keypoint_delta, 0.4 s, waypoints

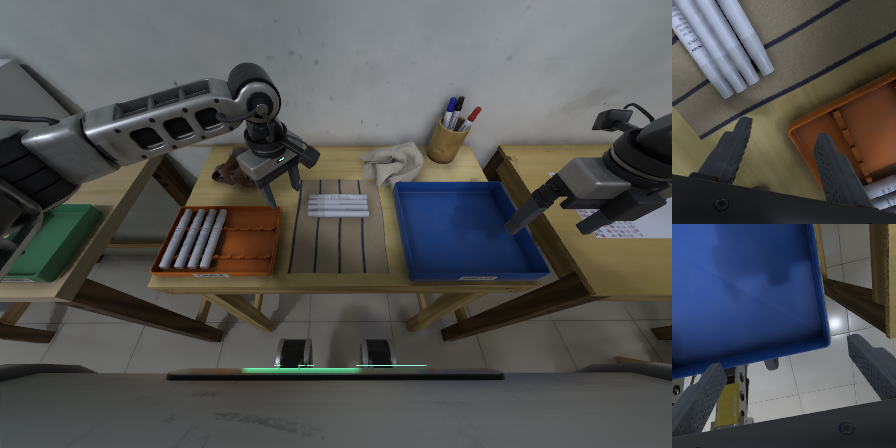R 347 302 199, 0 100 0, 100 0 0, 110. L -114 368 327, 0 100 0, -68 0 -74, 57. Base. Head 0 56. Camera 440, 0 83 56, 100 0 0

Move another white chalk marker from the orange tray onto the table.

R500500500 L451502484493499518509499480 E499499
